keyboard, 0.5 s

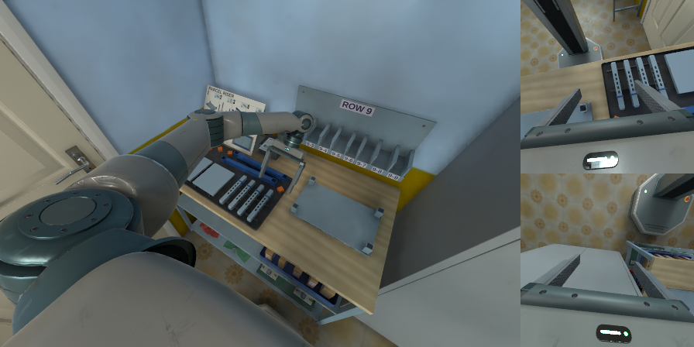R 580 535 -106, 0 100 0, -82 0 57, 128. L 59 623 496, -34 84 -43, -80 -2 60, 128. Base. Head 34 49. Camera 1576, 0 75 66, 100 0 0

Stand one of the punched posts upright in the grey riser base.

L> a40 f7 s11 k4 q2 j2
